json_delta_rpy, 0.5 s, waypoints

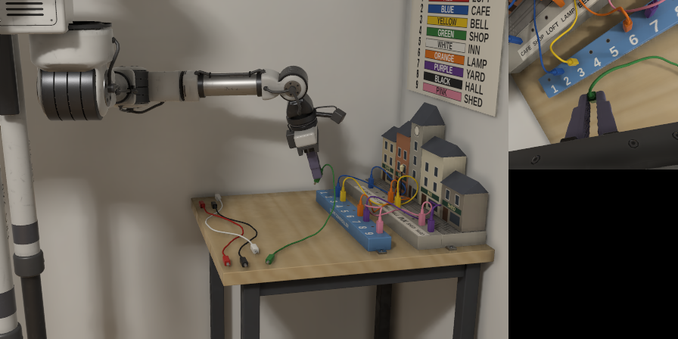R 754 305 115, 30 12 -95, -27 -94 -21, 11. Base. Camera 318 -1146 517, 19 95 -25, 98 -19 0

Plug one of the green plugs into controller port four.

{"arm": {"position": {"x": 65.2, "y": -9.3, "z": -20.3}, "rotation": {"roll": -17.3, "pitch": -17.9, "yaw": 17.5}, "grip": 0.00}}
